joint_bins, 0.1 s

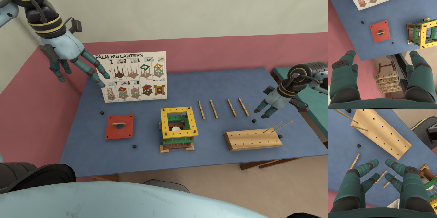R joints 104 58 -124 85 -80 69 62, 508 -368 220, -1 1 -100, -78 63 1, 12, tips 19 -14 131, 19 14 131, -19 14 131, -19 -14 131. L joints 103 76 -79 119 -75 109 -44, 382 310 434, 0 0 -100, 0 -100 0, 112, tips 19 66 131, 19 -66 131, -19 -66 131, -19 66 131. Torso joints 812. Base. Camera 123 12 720, 54 10 -84, 17 -98 0

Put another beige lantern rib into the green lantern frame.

127 130 127 116 132 129 114 29 128 128 128 128 128 128 128 128 128 128 128 128 128 128 128 128 128 128 128 255 128 128 128 128 128 128 128 128 128 128 128 128 127 128 128 128
